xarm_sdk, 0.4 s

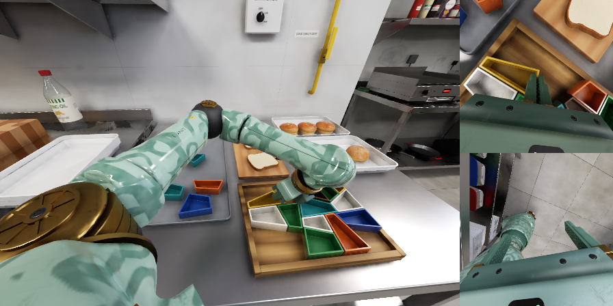R 348 -329 1087, 0 0 -100, -1 -100 0, 110. L 490 235 917, 6 48 -88, 99 -16 -2, 3. Base. Head 50 34. Camera 160 68 1304, 53 64 -56, 77 -64 0
right.set_servo_cartesian([347.9, -329.1, 1087.1, 180.0, -0.1, -0.4])
right.set_gripper_position(850)
left.set_servo_cartesian([490.3, 235.3, 916.9, -178.5, -28.7, 79.8])
left.set_gripper_position(24)
base.move(0.0, 0.0, 0.0)
head.move(50.3, 33.9)

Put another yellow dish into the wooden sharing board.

right.set_servo_cartesian([348.1, -328.8, 1087.5, 179.9, -0.1, -0.4])
left.set_servo_cartesian([490.8, 235.2, 915.5, -178.5, -28.7, 79.8])
left.set_gripper_position(140)
base.move(0.2, 0.1, 0.0)
